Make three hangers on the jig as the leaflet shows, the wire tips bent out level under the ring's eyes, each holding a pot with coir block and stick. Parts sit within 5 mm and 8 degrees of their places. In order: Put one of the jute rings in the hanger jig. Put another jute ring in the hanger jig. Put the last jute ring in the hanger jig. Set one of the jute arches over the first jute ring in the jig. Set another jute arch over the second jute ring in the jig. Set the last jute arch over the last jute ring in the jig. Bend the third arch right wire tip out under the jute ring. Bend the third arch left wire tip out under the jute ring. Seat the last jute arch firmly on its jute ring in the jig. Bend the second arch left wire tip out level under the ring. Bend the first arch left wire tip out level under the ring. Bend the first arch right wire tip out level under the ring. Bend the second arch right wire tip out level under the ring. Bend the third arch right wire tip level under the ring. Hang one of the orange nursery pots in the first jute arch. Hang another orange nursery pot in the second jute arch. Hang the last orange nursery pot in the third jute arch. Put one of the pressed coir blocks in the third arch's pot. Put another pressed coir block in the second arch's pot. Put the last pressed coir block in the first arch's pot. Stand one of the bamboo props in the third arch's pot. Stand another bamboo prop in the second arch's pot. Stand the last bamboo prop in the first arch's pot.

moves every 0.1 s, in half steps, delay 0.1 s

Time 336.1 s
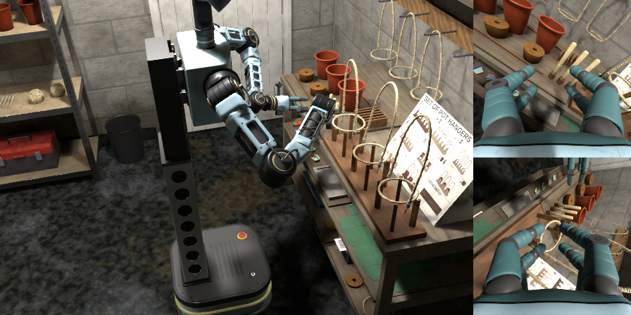C535 R562733635516563576512423562019t518482631i519518631m481518631r481482631e511711531 L546759702587530540549464420050t519533631i519467631m481467631r481533631e491703745

L444492480567536507500e464522510
L452492482556528504500e470518508
L461492486543522502500e474514506
L471492489532516500500e481510504
L480494493521510499500e488506503
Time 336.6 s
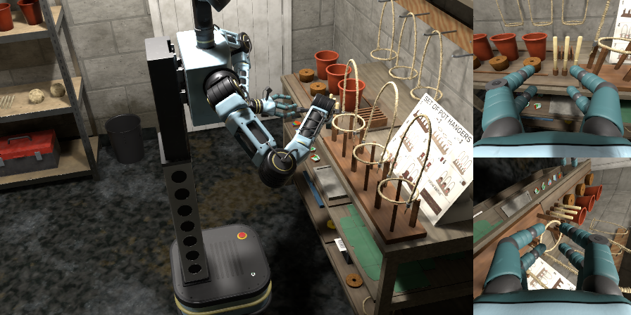C535 R562733635516563576512423562019t518482631i519518631m481518631r481482631e511711531 L535757698594519529528508404050t519533631i519467631m481467631r481533631e484708747

L488496495
hold
hold
hold
R509502511502500499500 L516510488499502498500e502512492
R523506524504498500500 L536520474498506497500e504522484
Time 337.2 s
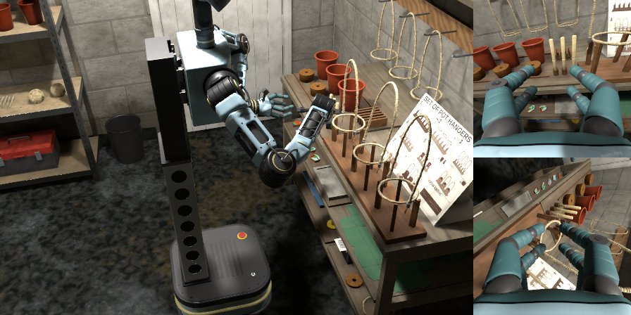C535 R562733635516563576512423562019t518482631i519518631m481518631r481482631e511711531 L533756697595516526524516404050t519533631i519467631m481467631r481533631e482708748

R538510538504496500500 L559534458497508495500
R548512546504496500500 L574544445497512495500
R552512548506496499500 L585554436496514493500
R551512547506496499500 L592556432496514493500
R542510540 L590554433496514493500
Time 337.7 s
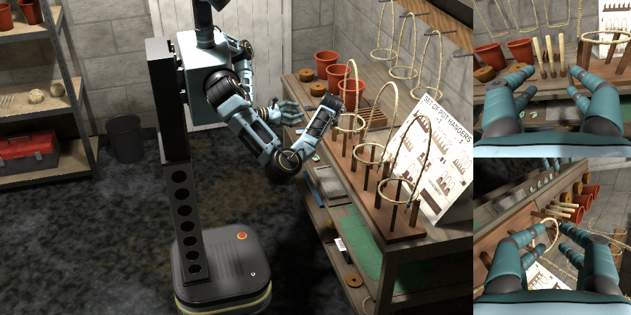C535 R571736643514561578511420560019t518482631i519518631m481518631r481482631e518716542 L547765687597513520518514403050t519533631i519467631m481467631r481533631e489716738

R533508532504498500500 L582550438496514493500
R519504521 L567540449495512496500
L551530461496510498500
L531518475
hold
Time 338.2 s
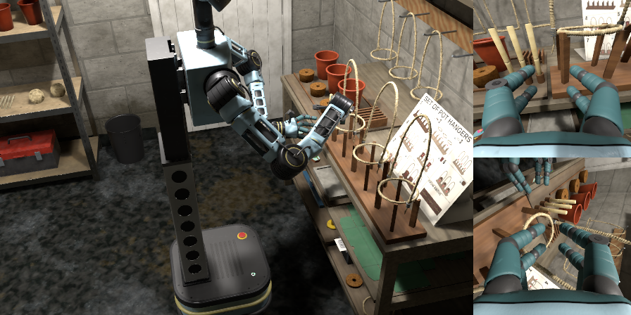C535 R576737649513559580510419558019t518482631i519518631m481518631r481482631e520718547 L562773676599509512511511401050t519533631i519467631m481467631r481533631e495721727

hold
hold
hold
R505508520499508498500 L511504496497502499500t500506500i500494500m500494500r500506500
R512520544499514498500 L524508493495502499500t500513500i500487500m500487500r500513500
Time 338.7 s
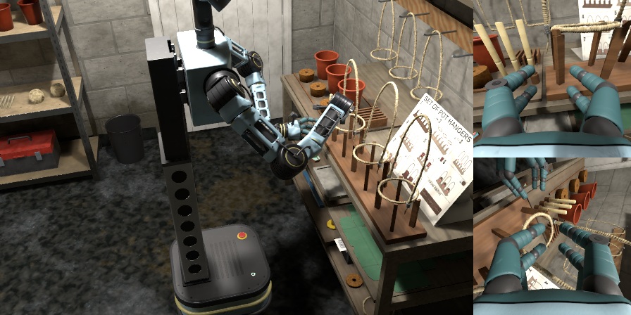C535 R576737649513559580510419558019t518482631i519518631m481518631r481482631e520718547 L563774675599509511510510401050t519533631i519467631m481467631r481533631e495721726

R521532571500524500500 L533510490493502500500
R524538588500528500500 L537512488493504500500
R525540594500530500500 L539512487493504500500
R525538590501526497500 L539512487493504500500
R525528583 L539512487493504500500
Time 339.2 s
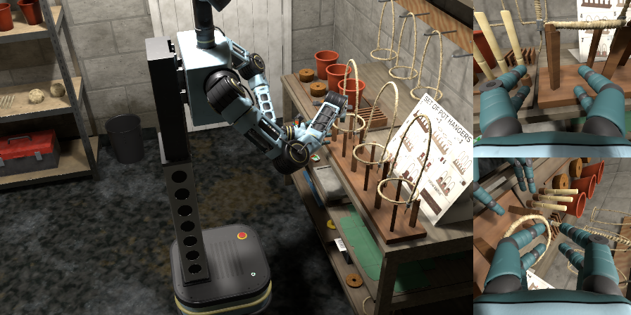C535 R582745666527559576521419555019t518482631i519518631m481518631r481482631e523723562 L571777672599509508508505400075t519546631i519454631m481454631r481545631e497722722

R524520572501506497500 L537510488493504500500
R521514560500498500500 L535510489493502500500
R518510547500492500500 L533508490
R513506534500488500500 L530504492496502500500
R508504521500486500500 L526502494
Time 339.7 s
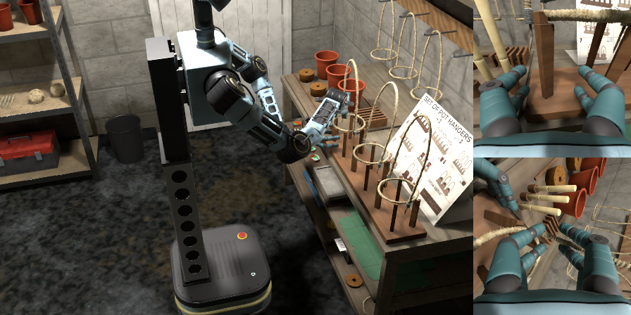C535 R587748678527559576520419555019t518482631i519518631m481518631r481482631e527722574 L579779670599508506506501400075t519546631i519454631m481454631r481545631e499723717

R503502512500486500500 L525502495
R502500511500486500500 L525502495
R501500509500486500500 L526500494
R501502509500486500500 L527500495
R500504507500488500500 L526500496
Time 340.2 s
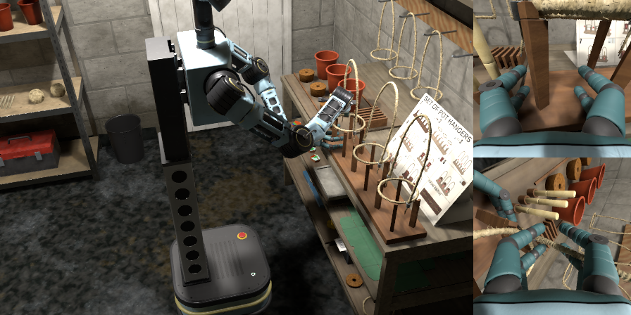C535 R588749680519559578515419557019t518482631i519518631m481518631r481482631e528721577 L584780669599509505505500400075t519546631i519454631m481454631r481545631e500723714

R500504504502490499500 L525502495
R499506503501492497500 L525500495
R498508501499492498500 L523500496
R497510499 L517500497
R498510497500496500500
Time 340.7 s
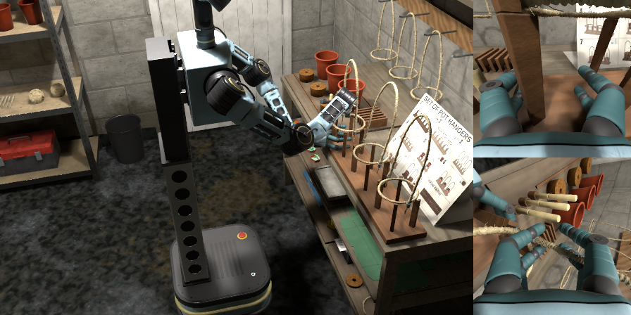C535 R588751681514559580510419558019t518482631i519518631m481518631r481482631e529720579 L589780668599509505505500400075t519546631i519454631m481454631r481545631e501723710

R497510495
R499508494
hold
Rr500499501
Rt500498501
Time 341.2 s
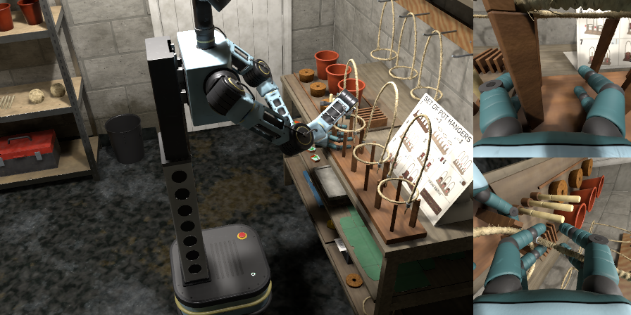C535 R588752680513558580510419558018t518484631i519518631m481518631r481484631e529720580 L590780668599509505505500400075t519546631i519454631m481454631r481545631e502723709

R499502498
Rt500497501r500497501
hold
Rt500496501 L500496500
R499506498r500496502 L500494500
L498490501
R499510498t500496501 L497490499
Rr500495501 L500488500
